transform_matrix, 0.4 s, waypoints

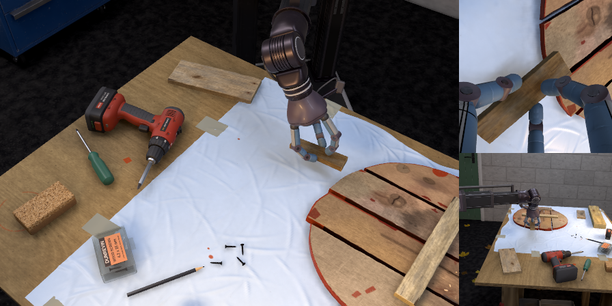R 772 -155 75, 32 36 -87, 94 -25 24, 29, tips 0 -26 146, 13 8 143, -22 13 147. Camera 1500 -462 918, -66 9 -75, 13 99 0
matrix: 0.134 0.937 0.323 0.772 0.897 -0.253 0.363 -0.155 0.422 0.241 -0.874 0.075; gripper: 0.029; thumb: 0.000 -0.026 0.146; index: 0.013 0.008 0.143; middle: -0.022 0.013 0.147

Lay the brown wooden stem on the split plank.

matrix: 0.193 0.912 0.362 0.878 0.879 -0.325 0.350 -0.153 0.437 0.251 -0.864 0.078; gripper: 0.014; thumb: 0.000 -0.018 0.143; middle: -0.015 0.003 0.143
